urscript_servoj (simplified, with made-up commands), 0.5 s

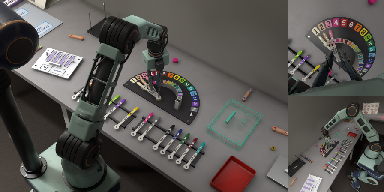R joints -12 37 6 94 -4 49 -46, 539 147 66, 0 0 -100, 91 -41 0, 23. Torso joints 309. Base. Camera -277 -563 1238, 47 45 -76, 69 -72 0
servoj([-0.2089, 0.6458, 0.0993, 1.6493, -0.0778, 0.8470, -0.8103])
rq_move(212)
set_torso([0.309])
set_base([0.000, 0.000, 0.0000])

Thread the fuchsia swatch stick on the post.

servoj([-0.2192, 0.4632, 0.0556, 1.7925, -0.0289, 0.8876, -0.6185])
